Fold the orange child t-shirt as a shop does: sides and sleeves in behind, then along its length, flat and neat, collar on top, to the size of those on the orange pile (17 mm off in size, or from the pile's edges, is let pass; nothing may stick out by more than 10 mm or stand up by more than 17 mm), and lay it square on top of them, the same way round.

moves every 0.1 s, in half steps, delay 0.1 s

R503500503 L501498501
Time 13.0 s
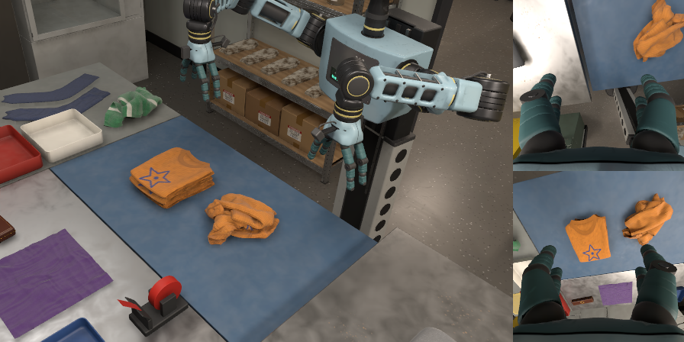C537 R470662555500600500557500418112t519434631i519566631m481566631r481434631e497619627 L556664469500600500443500582112t519566631i519434631m481434631r481566631e631621481

B504500504
B514500515
R499500501 L499500501 B527501530
B537501540
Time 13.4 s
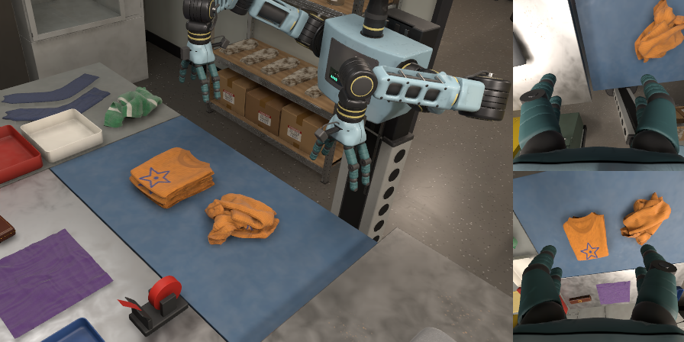C537 R470661551500600500560500420112t519434631i519566631m481566631r481434631e494619623 L558663467500600500440500580112t519566631i519434631m481434631r481566631e631621480

B541502544
B539501542
B531501534
B518500521
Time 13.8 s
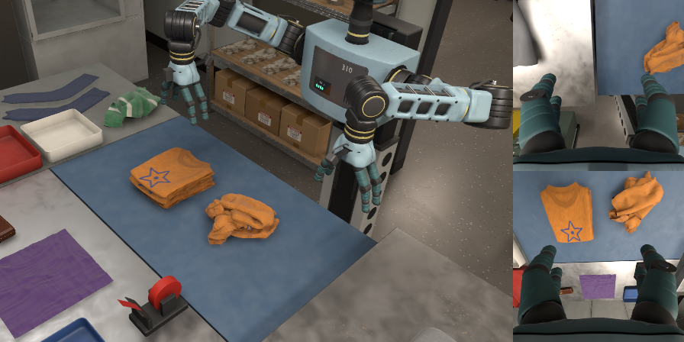C537 R462663522501600501569500428112t519434631i519566631m481566631r481434631e480620599 L560664450501600501431500572112t519566631i519434631m481434631r481566631e633621474

hold
hold
hold
hold
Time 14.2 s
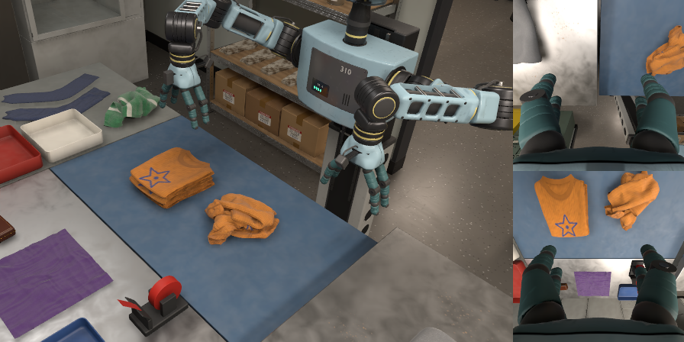C537 R464661519500600500571500429112t519434631i519566631m481566631r481434631e476619593 L563663449500600500429500571112t519566631i519434631m481434631r481566631e635621473

hold
hold
hold
hold
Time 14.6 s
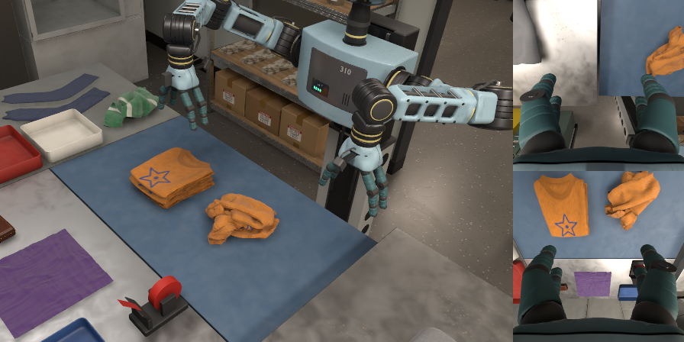C537 R463662518500600500571500429112t519434631i519566631m481566631r481434631e476620593 L562664448500600501429500571112t519566631i519434631m481434631r481566631e634621473

hold
hold
hold
L489504509500498500500t500499500i500501500m500501500r500499500
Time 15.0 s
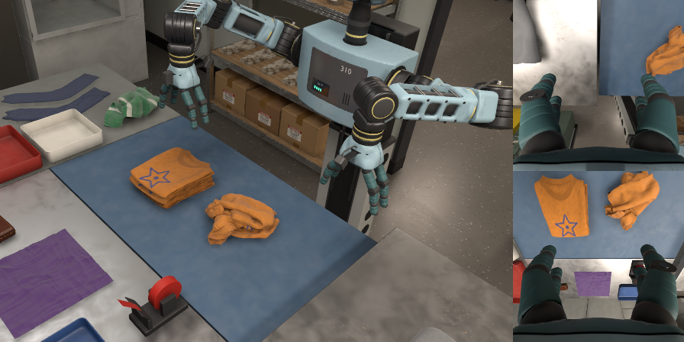C537 R463662518500600500571500429112t519434631i519566631m481566631r481434631e476619593 L562664448500600500429500571112t519566631i519434631m481434631r481566631e634621473

L479508518500496500500t500494502i500509503m500509503r500491503
L463514531500494500500t500497500i500503500m500503500r500497500
L447522540500492500500t500492503i500513504m500513504r500487504
L432532550500488500500t500498499i500501499m500501499r500499499
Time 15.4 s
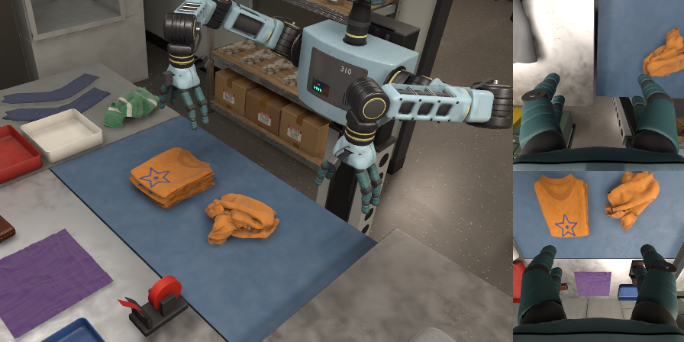C537 R463662518500600500571500429112t519434631i519566631m481566631r481434631e476619593 L558665451500600500427500569107t519562632i519439632m481439632r481561632e632621473

L422538556500486500500t500498501i500503501m500503501r500497501
L419542559500486500500t500489501i500517502m500517502r500483502e432484501
L417544560499486503500t500498499i500505498m500505498r500495498
L417548560499486503500t500497499i500501499m500501499r500499499
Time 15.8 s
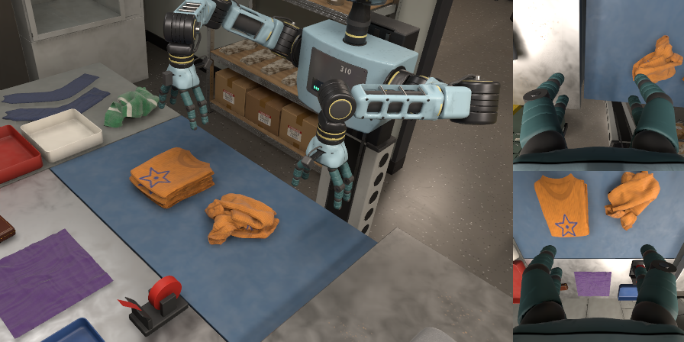C537 R463662518500600500571500429112t519434631i519566631m481566631r481434631e476619593 L545672460501600500422501563090t519555633i519448634m481448634r481552634e622618472

L419550559499486503500t500495500i500508500m500508500r500492500
L419552556501486502500t500499499i500498498m500498498r500502498
L421554555501486502500t500493499i500505498m500505498r500495498
L422556552501484502500t500497499i500504499m500504499r500496499
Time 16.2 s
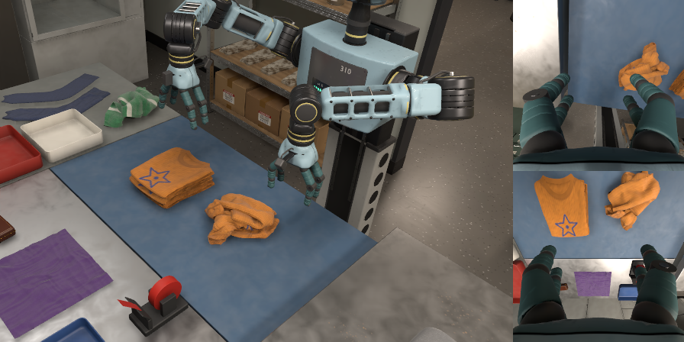C537 R463662518500600500571500429112t519434631i519566631m481566631r481434631e476619593 L532680469501600500418501557084t519552632i519452633m481452633r481548633e609617473

L422556552499484503500t500485500i500521499m500521499r500479499e415510519
L423558551498484501500t500497499i500503499m500503499r500497499
L425558550498486501500t500497499i500502499m500502499r500498499
L427560549499486503500t500498499i500502499m500502499r500498499
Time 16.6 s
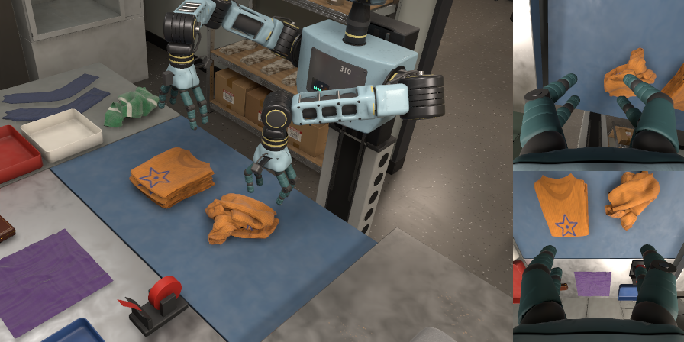C537 R463662518500600500571500429112t519434631i519566631m481566631r481434631e476619593 L518690477501600500413501549064t519542631i519462632m481462632r481538632e595619475

L426562547499486503500t500495500i500502500m500502500r500498500
L427564546499486503500t500499500i500501500m500501500r500499500
L429566545499486503500t500492500i500511499m500511499r500489499
L431570544499486503500t500496500i500502500m500502500r500498500
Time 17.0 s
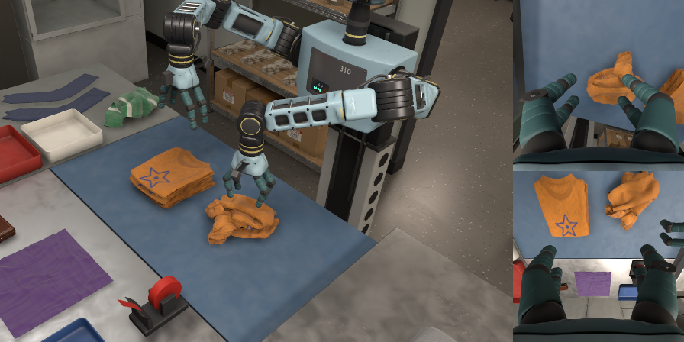C537 R463662518500600500571500429112t519434631i519566631m481566631r481434631e476619593 L506700485501600500409501542062t519540631i519462631m481462631r481538631e581624480

L431572541499486503500t500491499i500512498m500512498r500488498
L435576539499486503500t500498500i500499500m500499500r500501500
L436576538499486503500i500501500m500501500r500499500
L442574535499488503500t500499501i500498501m500498501r500502501
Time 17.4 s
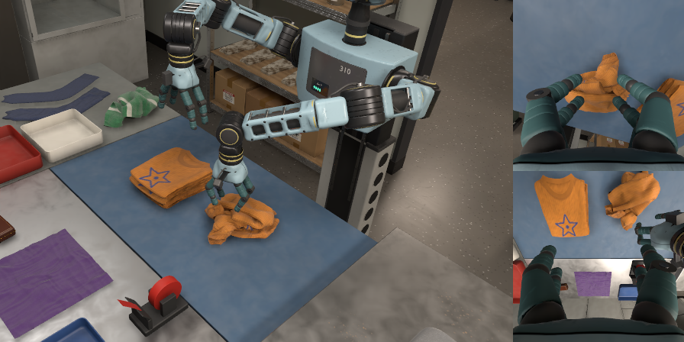C537 R463662518500600500571500429112t519434631i519566631m481566631r481434631e476619593 L494713492501600500406501534047t519533631i519470631m481470631r481530631e569633487

L448566530498490501500t500499500i500501500m500501500r500499500
L460554523498492501500t500496499i500507499m500507499r500493499
L470538517498494501500t500499500i500501500m500501500r500499500
L484522508499496503500i500499500m500499500r500501500
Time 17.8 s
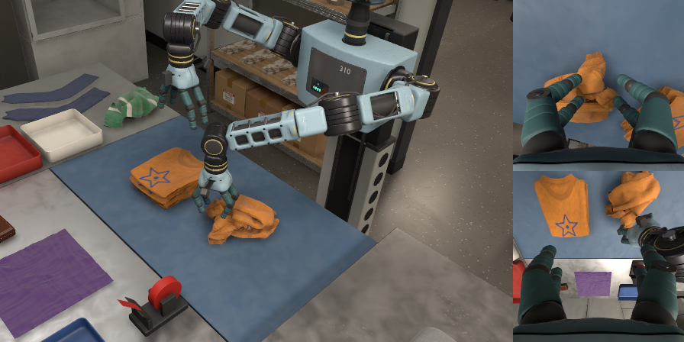C537 R463662518500600500571500429112t519434631i519566631m481566631r481434631e476619593 L486724497501600500404501529044t519531631i519471631m481471631r481529631e559645496

hold
hold
hold
hold
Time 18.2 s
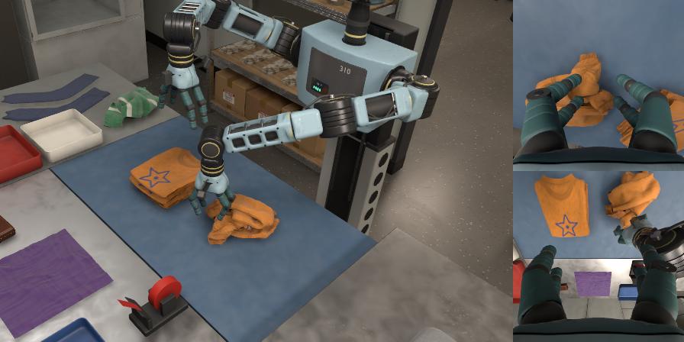C537 R463662518500600500571500429112t519434631i519566631m481566631r481434631e476619593 L484726497500600500404500528046t519532631i519469631m481469631r481531631e557648499

hold
hold
L504498500
L507498500
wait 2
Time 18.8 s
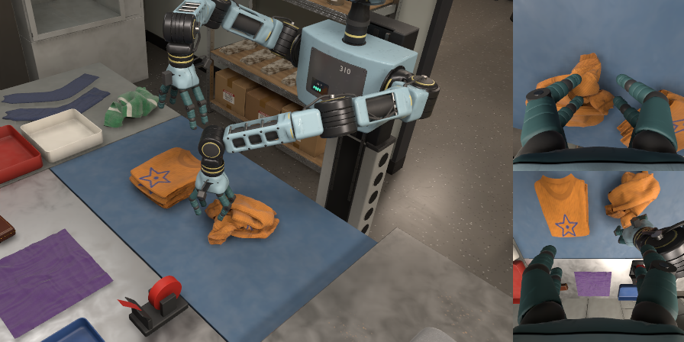C537 R463662518500600500571500429112t519434631i519566631m481566631r481434631e476619593 L484726497500600500404500528046t519532631i519469631m481469631r481531631e558648498

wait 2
L503504501
L503512501
L506524501
L506534501
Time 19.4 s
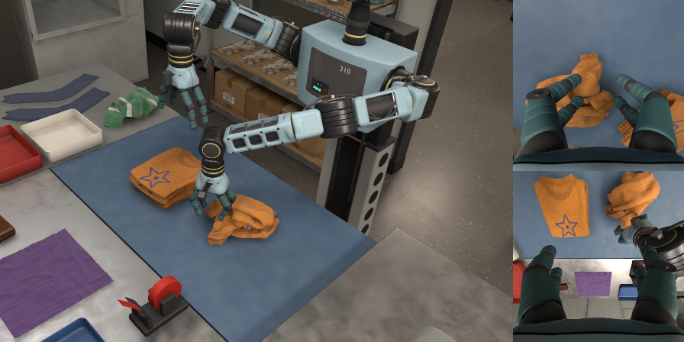C537 R463662518500600500571500429112t519434631i519566631m481566631r481434631e476619593 L484726497500600500404500528046t519532631i519469631m481469631r481531631e558648498

L506544501
L503550501
L503552501
L504554502
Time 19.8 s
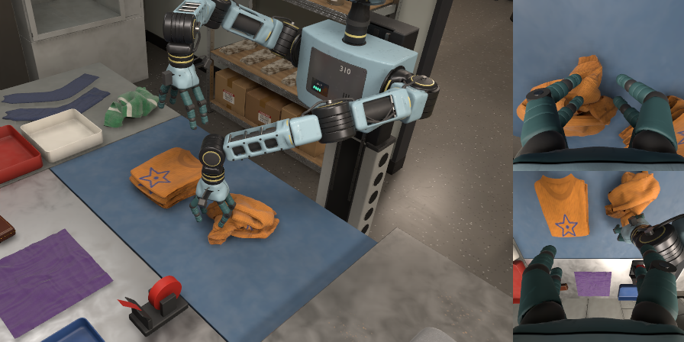C537 R463662518500600500571500429112t519434631i519566631m481566631r481434631e476619593 L484733497500600500404500528046t519532631i519469631m481469631r481531631e557653499

L506550501e495550518
L506546501e497548518
L506536501e496542517
L504526500
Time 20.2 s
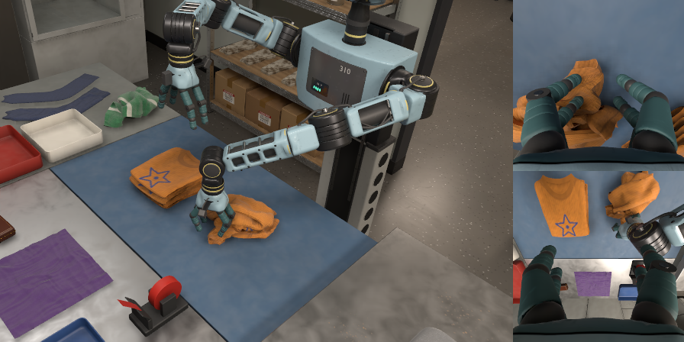C537 R463662518500600500571500429112t519434631i519566631m481566631r481434631e476619593 L484742497500600500404500528046t519532631i519469631m481469631r481531631e556660502

L504514500
L504508502m500499501
hold
L503506501
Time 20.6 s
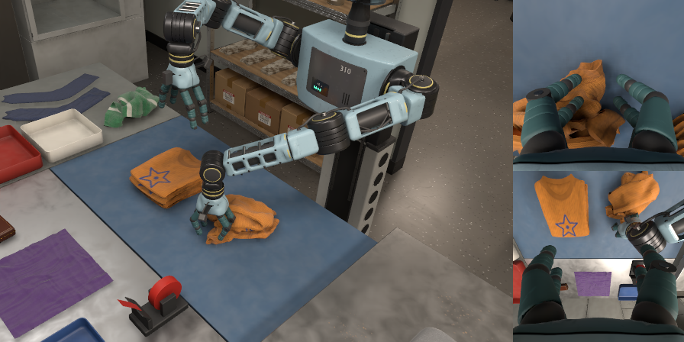C537 R463662519500600500571500429112t519434631i519566631m481566631r481434631e476619593 L484745497501600500404500528046t519532631i519469631m481470630r481531631e556663504

hold
hold
Lt500497500i500504500m500503501r500496500
Lt500489498i500515497m500515498r500485497
Lt500495499i500506499m500506499r500494499
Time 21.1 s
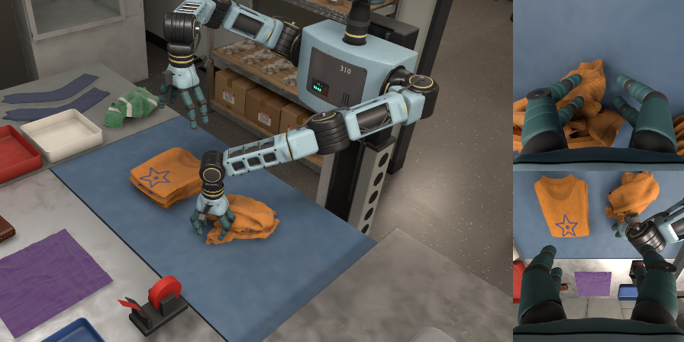C537 R463662518500600500571500429112t519434631i519566631m481566631r481434631e476619593 L485745497501600500404501528043t519530631i519471631m481470630r481530631e556663504

Lt500501500i500498501m500500501r500501501
Lt500502501i500496502m500498502r500504502
Lm500498502
Lt500497500i500504500m500501501r500496500
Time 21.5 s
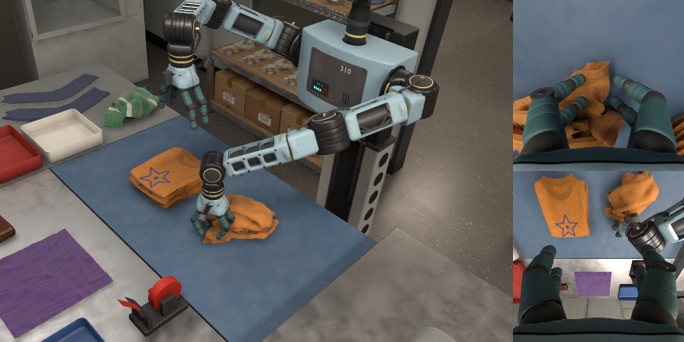C537 R463662518500600500571500429112t519434631i519566631m481566631r481434631e476619593 L485745497501600500404501528037t519527631i519474631m481475630r481526631e556663504

Lt500488497i500519494m500517496r500480494
Lt500496499i500507498m500505500r500493498
Lt500487496i500519493m500519494r500481493
Lt500500501i500500501m500499501r500500501
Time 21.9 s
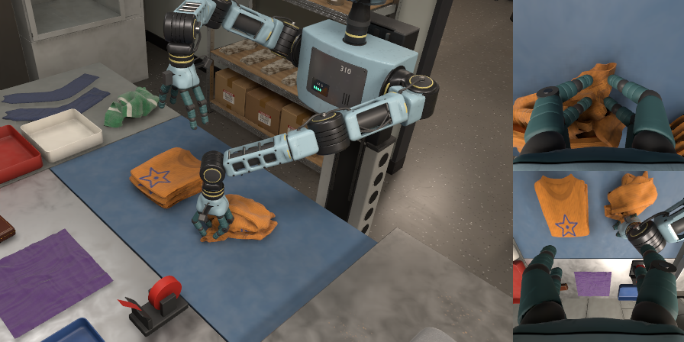C537 R463662518500600500571500429112t519434631i519566631m481566631r481434631e476619593 L485745497501600500404501528019t519520629i519485628m481483628r481515629e556663504

Lt500492498i500511497m500511497r500488496
Lt500490497i500514495m500515495r500485494
Lt500492498i500510497m500510498r500489497
Lt500498500i500502500m500504500r500497500
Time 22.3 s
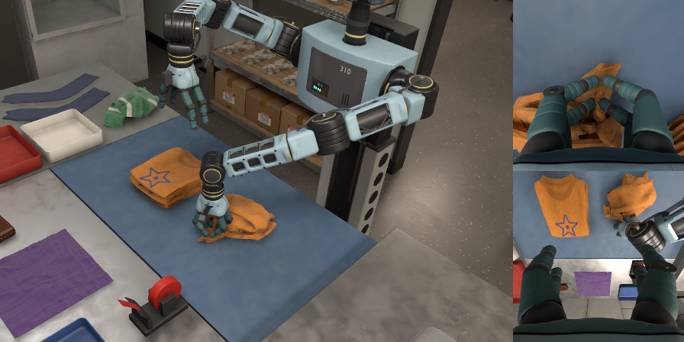C537 R463662518500600500571500429112t519434631i519566631m481566631r481434631e476619593 L484745497500600500404500528000t519510627i519497625m481490626r481507626e556663504

Lt500501501i500497502m500502500r500498500
Lt500504502i500493504m500498502r500503502
Lt500505503i500488505m500494504r500509504
Lm500493505r500511504
Lt500499500i500501500m500499501r500499500
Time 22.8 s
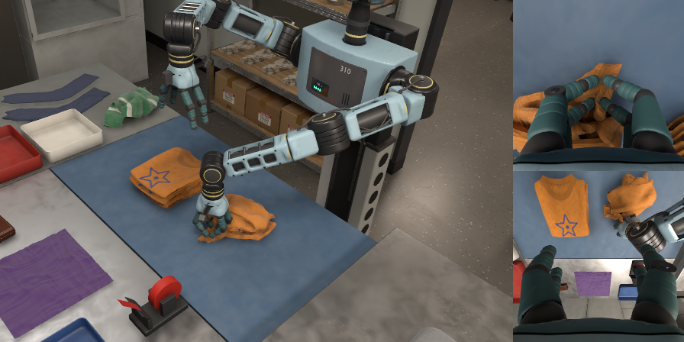C537 R463662518500600500571500429112t519434631i519566631m481566631r481434631e476619593 L484745497500600500404500528005t519513629i519492629m481489628r481509629e556663504

Lt500488495i500520491m500515494r500479491
Lt500479489i500533480m500527484r500466479
Lt500481490i500529481m500526484r500469480
Lt500480488i500528479m500532478r500466475
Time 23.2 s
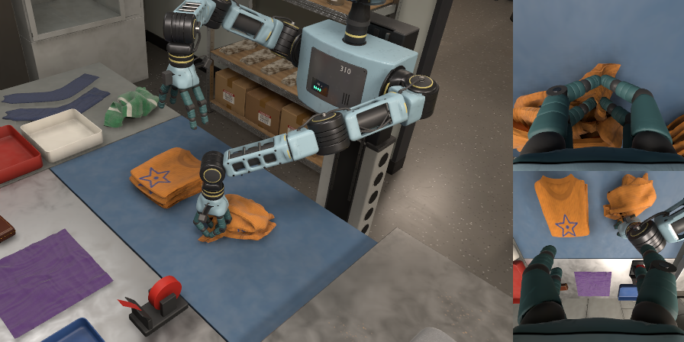C537 R463662518500600500571500429112t519434631i519566631m481566631r481434631e476619593 L484745497500600500404500528000t519509628i519498626m481491628r481508629e556663504

Lt500480488i500528478m500533477r500465474
Lt500479488i500528478
Li500528478
hold
Lr500465473
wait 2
L504496502
L506488501
L508474502
L510462501
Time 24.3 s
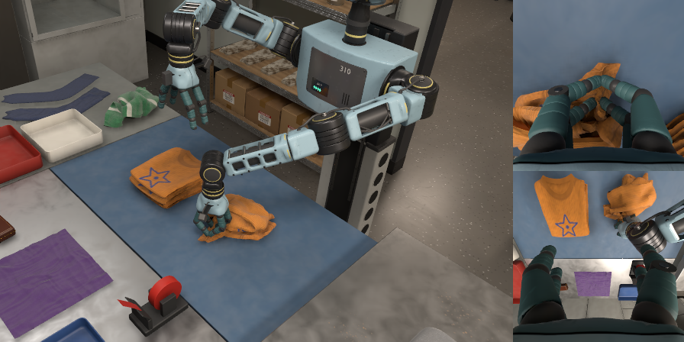C537 R463662518500600500571500429112t519434631i519566631m481566631r481434631e476619593 L484744497500600500404500528000t519508628i519499626m481491628r481507629e556663503

L511450502
L511442502
L511438502i500529477m500533476
L513438501
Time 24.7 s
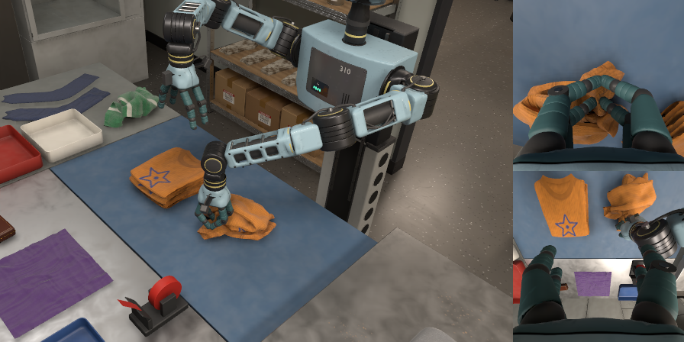C537 R463662518500600500571500429112t519434631i519566631m481566631r481434631e476619593 L486736497500600500404500528000t519508628i519499626m481492628r481507629e558656498

L513444501t500502503i500495505m500493503r500505502
L510450501
L508460502t500501503i500497504
L507470503t500497501i500501502
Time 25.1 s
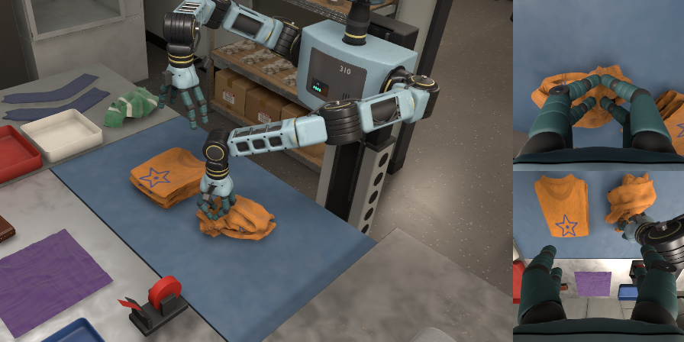C537 R463662518500600500571500429112t519434631i519566631m481566631r481434631e476619593 L487727498500600500404500528000t519510630i519495630m481488630r481510630e560649494

L506482501t500496501i500504501
Lt500495500i500505500
Lt500494499
Lt500496498i500504497m500503499r500497499
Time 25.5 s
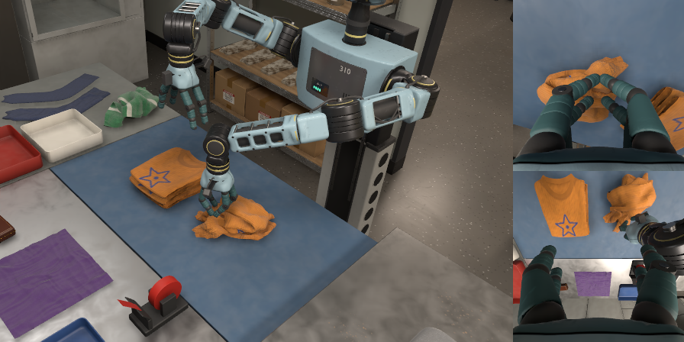C537 R463662518500600500571500429112t519434631i519566631m481566631r481434631e476619593 L487724498500600500404500528000t519508632i519495633m481485631r481512631e561647493

Lt500495497i500506496m500506498r500494498
Lm500505499
Lt500495498r500496499
Lt500496498i500506497
hold
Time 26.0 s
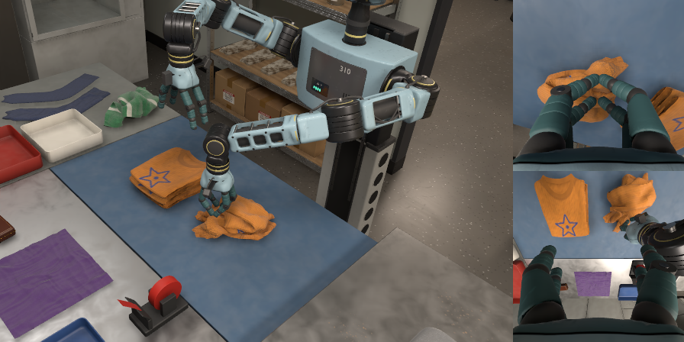C537 R463662518500600500571500429112t519434631i519566631m481566631r481434631e476619593 L487724498500600500404500528000t519507631i519495631m481490630r481506629e561647493

Li500505497
hold
Lt500497499
hold
L503498501500502500500i500505498
L501500502500504500500
L501500502500508500500t500498499i500503498r500501500
L498502501500512500500t500502499i500498499r500503501
L497502499500516500500t500508500i500490500m500496501r500508502
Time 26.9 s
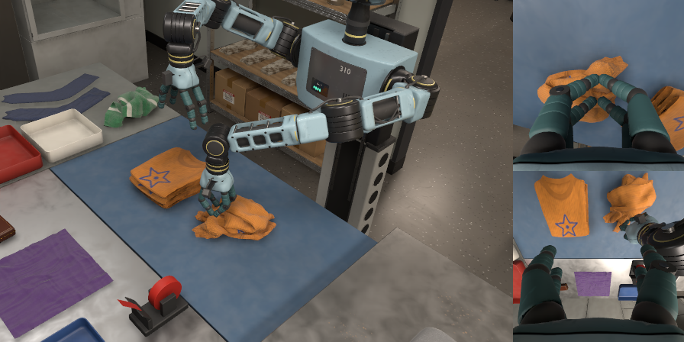C537 R463662518500600500571500429112t519434631i519566631m481566631r481434631e476619593 L487724498500600500404500530000t519507631i519494631m481490630r481506629e561647494

L496502500500518500500t500506500i500493500m500498501r500505502
L494502502500520500500t500510500i500489500m500493501r500509501
L494504502501520502500t500504500i500495500m500496501r500504500
L494504502501520502500t500508500i500492500m500492500r500508500
